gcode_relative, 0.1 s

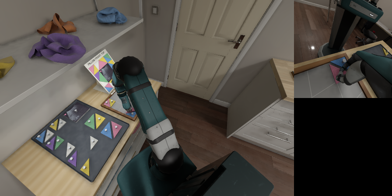R 504 -62 40, 12 -29 -95, -86 44 -24, 3, tips 16 34 125, 16 59 126, 7 44 71. Base. Camera 4 129 769, 54 -37 -76, -56 -83 0

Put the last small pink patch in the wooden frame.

G91 G1 X0.0 Y0.0 Z0.0 A0.0 B0.0 C0.0 S0.0
